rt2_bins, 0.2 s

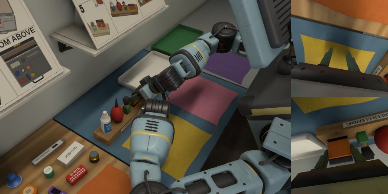R 624 74 851, 70 -1 -71, 1 100 -1, 63. L 423 256 811, 0 -1 -100, 100 -1 0, 43. Base. Camera 152 754 1574, 40 -63 -66, -83 -55 3

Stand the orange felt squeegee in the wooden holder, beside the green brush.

0 127 128 125 128 128 128 122 128 128 128 128 128 128 155 128 128 128
